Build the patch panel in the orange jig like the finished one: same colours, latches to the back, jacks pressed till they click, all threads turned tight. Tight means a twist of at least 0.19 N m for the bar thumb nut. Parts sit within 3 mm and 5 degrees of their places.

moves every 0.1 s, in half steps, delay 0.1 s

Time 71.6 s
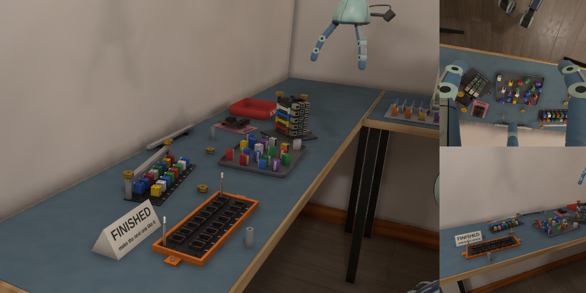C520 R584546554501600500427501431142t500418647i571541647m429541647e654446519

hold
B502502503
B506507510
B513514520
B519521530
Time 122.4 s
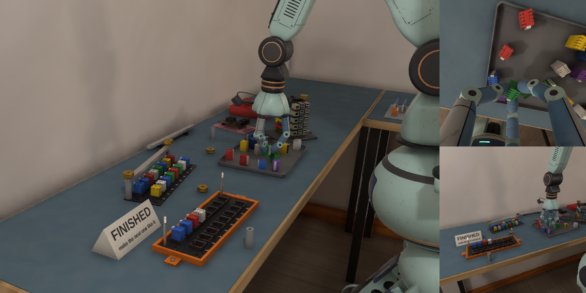C520 R535601539500600500560500580017t500485646i515508646m485508646e572461524

R468460441500416498500
R464480430500414500500
R464494426500412500500
R463500424500412500500
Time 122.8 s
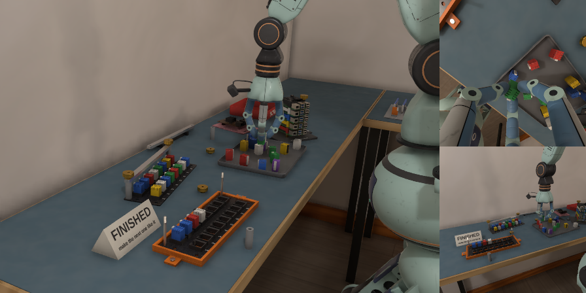C520 R530591528500600501506499600017t500485646i515508646m485508646e577457516

R462500424498412500500
R464500426498414500500
R462500424500410500500
R462500426500412500500
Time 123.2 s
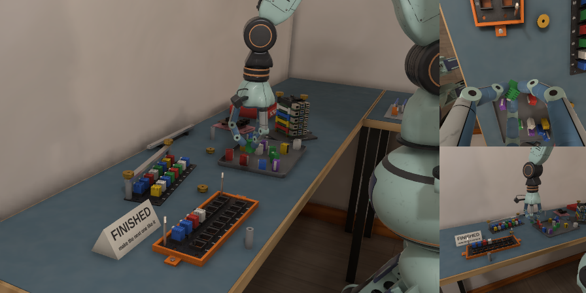C520 R522591512500600500443500582017t500485646i515508646m485508646e573458511

R462500426498412500500
R462500426498412500500
R464500426500412500500
R462500424500410500500
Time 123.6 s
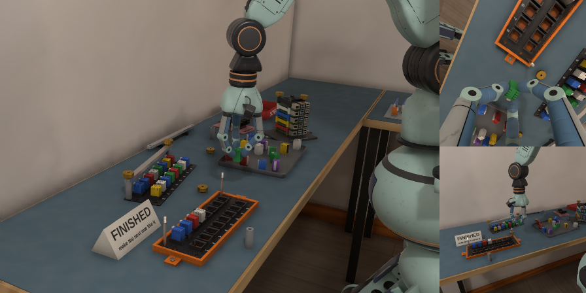C520 R513591496500600500404500529017t500485646i515508646m485508646e567461504

R462500424500412500500
R464500426498414502500i490495495m510496495
R464502426498412500500
R462504426500410500500
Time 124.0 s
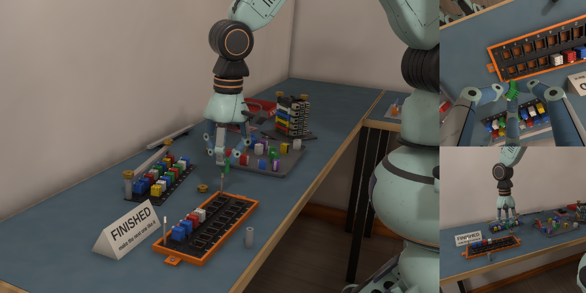C520 R505591479500600501407500463017t500485646i515508646m485508646e562465497

R464512430500414500500
R475536448500430500500
R484560467498448502500
R492564487498470502500
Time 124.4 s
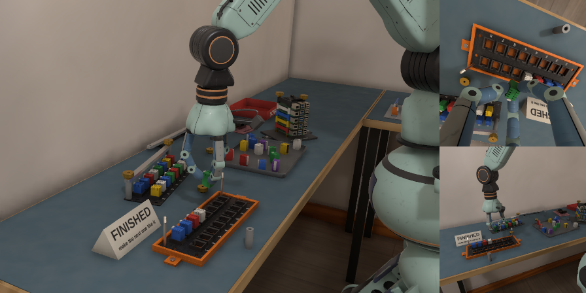C520 R498595465501600501445501416017t500485646i515508646m485509646e555472489

R498554498
R502530500
R502510500
hold
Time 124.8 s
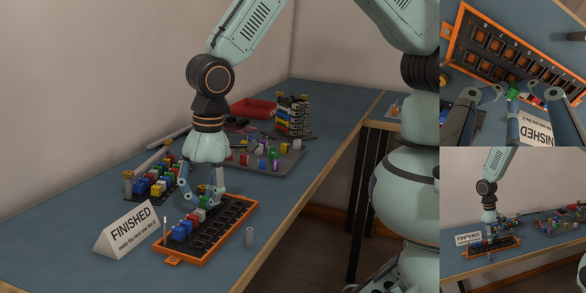C520 R497606463500600500457500410017t500485646i515508646m485509646e550478486

hold
R502500502500502500500
R503502505500504500500
R501506504
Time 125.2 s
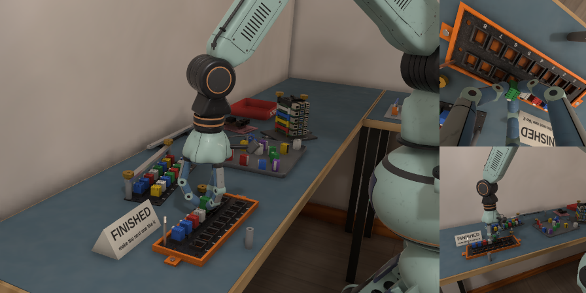C520 R498606463500600500456500410017t500485646i515508646m485509646e550478487

R500508502
R500510500
R500512500
R500512500
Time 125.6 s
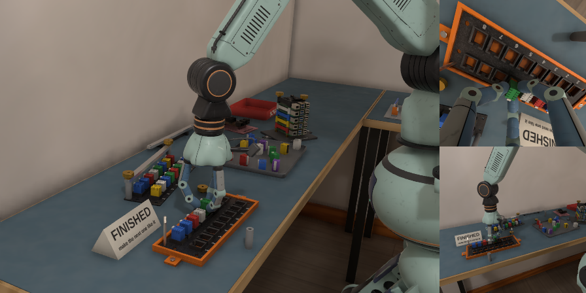C520 R498608464500600500455500411017t500485646i515508646m485509646e549479487

R500512500
hold
Rt500506497i489496495m509495496
hold
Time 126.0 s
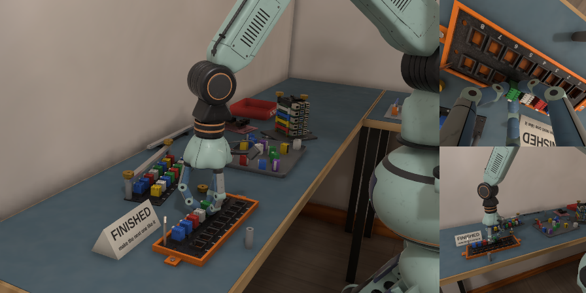C520 R498609463500600500455500411017t500486646i516509646m486509646e549480486

hold
R500504502t500503499i494498498m504497499
R500502502t500500501i500499500m501500500
Rt500498500i502501500m498501500
R500498500t500496500i503501500m497502500
R500484500
R500468500
R500472500500498500500m500499500
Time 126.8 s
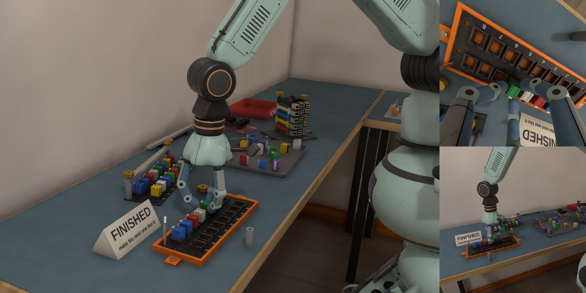C520 R498607464500600500455500411024t500482646i519510647m483511646e549479487

R498484498t500504501i495498500m503497501
R500496498500498500500
R500500500t500505500i495498500m504497500
Rt500506500i495497500m505497500
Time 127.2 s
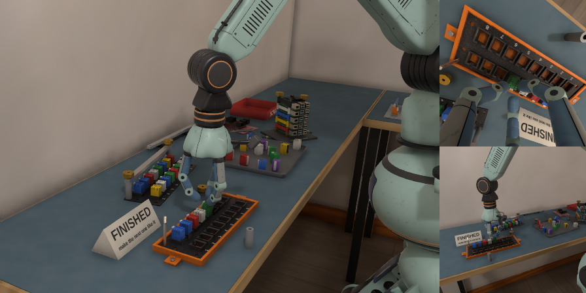C520 R498604463500600500456500410018t500485647i516509647m485509647e551477487

Rt500506500i495497500m505497500
Rt500505500i495497500m505497500
Rt500506499i495497499m505497499
R500502500i495497499m505497499
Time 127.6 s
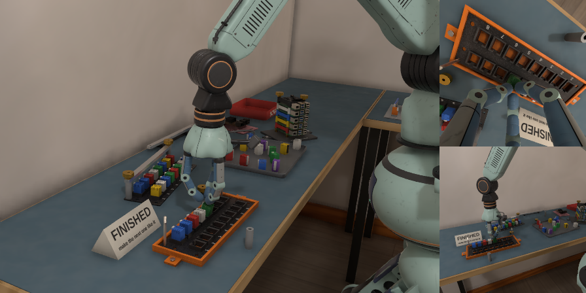C520 R498604463500600500456500410005t500491647i510506647m490506647e551477487

R500506500t500504500i495497500m505497500
R500516500i495497500
R500524500t500503498i496498497m504497497
R500528500t500513493i484491489m516490489
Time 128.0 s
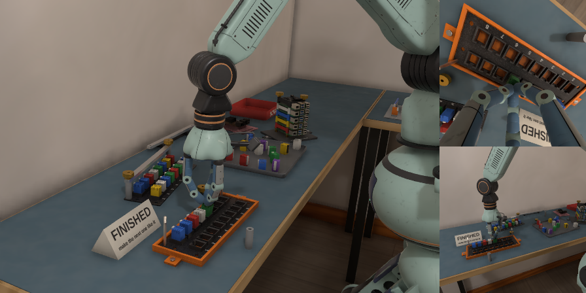C520 R498605464500600500456500410000t500494647i508505648m493505648e551477487

R502530500t500521486i473484478m527483478
Rt500526482i468480471m533479470
Rt500525483i469480472
hold
R504524499
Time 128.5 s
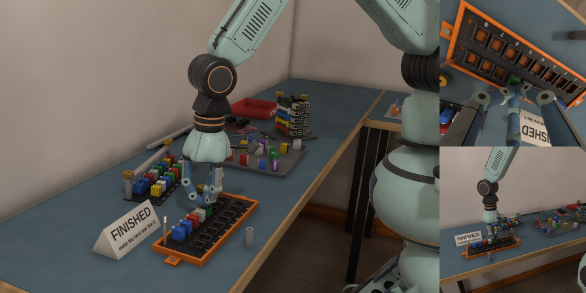C520 R497606464499600500456499410000t500497645i505505646m494506647e550478487

R504522499
R504504499
R504484499t500524484i470481473m532480471
R504468499t500515489i479485482m523485480
R504462501t500496498i498496495m503496494
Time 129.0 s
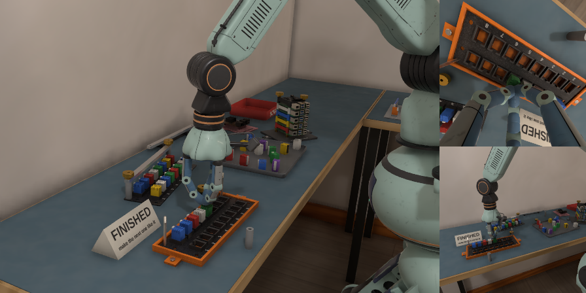C520 R497604463500600500456500410000t500497646i505505646m495505647e551477487

R500478500t500483501i512505500m488505499
Rt500483502i513507501m487506501
Rt500487502
hold
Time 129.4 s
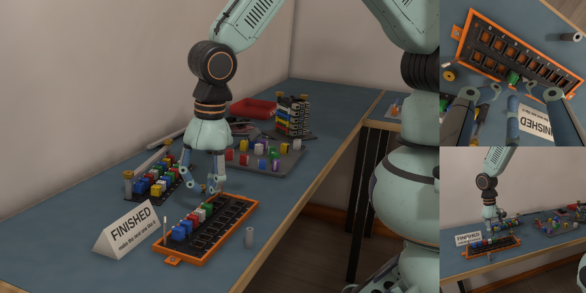C520 R497600463500600500456500410020t500481647i515509646m485509646e553475488

R502500500
Rm499501500
Rt500506500i495497500m505497500
R500504500t500505500i495497500
R500506500t500505500m505497500
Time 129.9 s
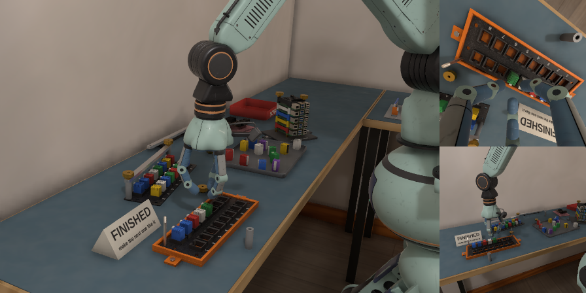C520 R498600463500600500456500410026t500479647i518511647m482510647e553474488

R502508498t500505500i495497500m506497500
R502508498t500505500i495497500m505497500
R502506498t500505500i495497500m506497500
R500506500t500505500i495497500m506497500
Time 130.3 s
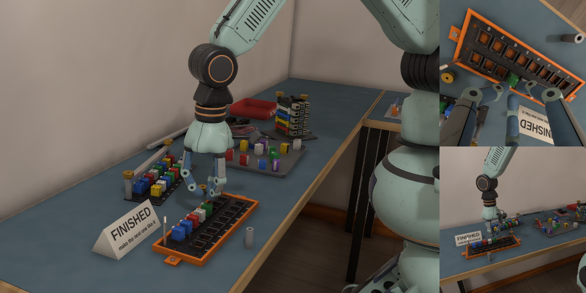C520 R498601463500600500456500410011t500486647i512507647m489506647e552475487

R500506500t500505500i495497500m506497500
R500508498t500505499i495497499m505497499
R500512498t500502499i497498498m503498498
R500514500t500505498i494496497m507496496
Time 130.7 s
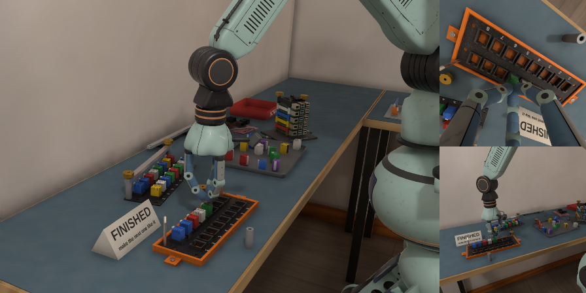C520 R498603463500600500456500410000t500492647i508504648m494504648e552476487

R500514502
R500512500i494497497
R500506500t500504498
R498504502
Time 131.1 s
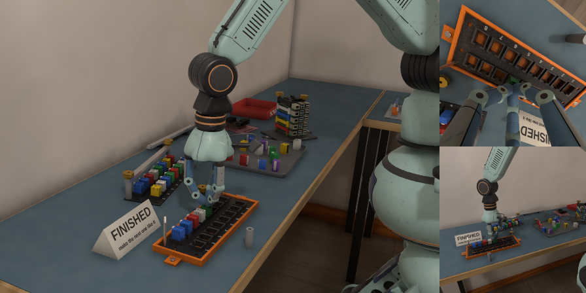C520 R498606463500600500456500410000t500492647i507504647m494503647e550477487

hold
R498506502
R498510502
R500512502t500508496i489494494m511494494
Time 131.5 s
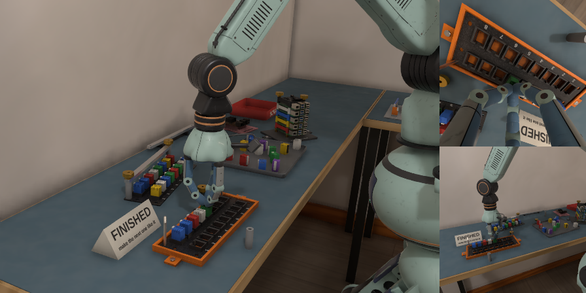C520 R498606463500600500457500410000t500492647i507503647m495503647e550478487

R502514502t500518489i478488483m523487483
R502516500t500526482i469482472m532482471
R502520500i469483471m532482470
R502522500i469483472m532482471
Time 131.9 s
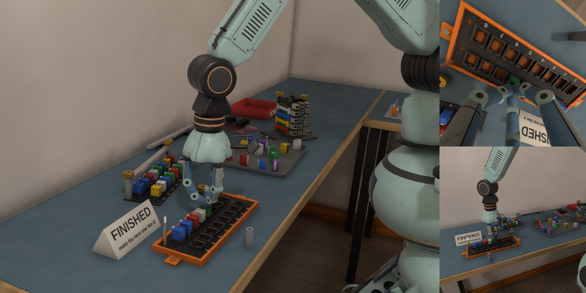C520 R497606463499600500456500410000t500493646i506502646m495503646e550478487

hold
Rm531482472
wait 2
R504490501t500521486i473485477m528484476
R507460507500498498500t500507493i487494489m512493489
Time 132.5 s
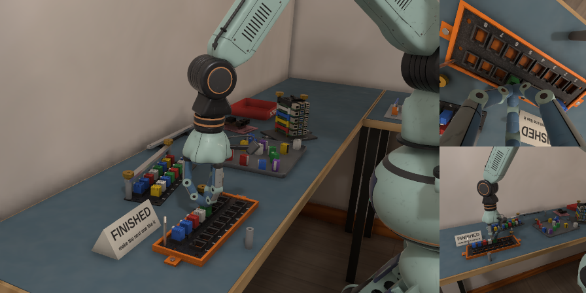C520 R497606463499600500456499410000t500494646i506502646m496503646e550478487

R517440537500492500500t500491499i506504498m493504498
R534444574500488500500t500485501i513509501m486508500
R546464600500486500500
R551488608500486498500
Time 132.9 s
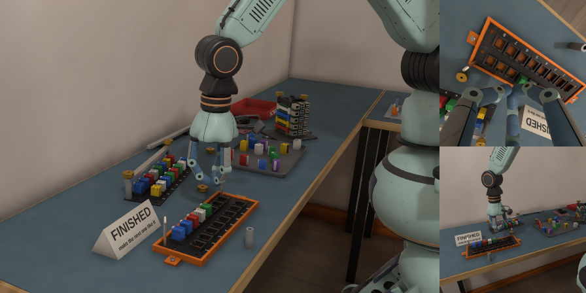C520 R501596472499600500461500408007t500486645i510505644m491505644e557470492

R552498613502484498500i504502501
R554500615502484500500
R554500617502484500500
R552500615502486498500
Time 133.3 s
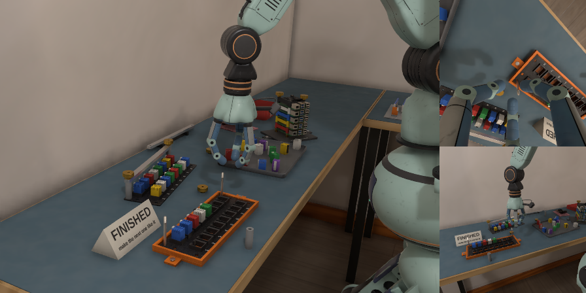C520 R513595496499600500472499404027t500478647i518511647m482510646e565463504

R552502617502484498500
R552502615502484498500
R554500617502484500500
R554500615502486500500
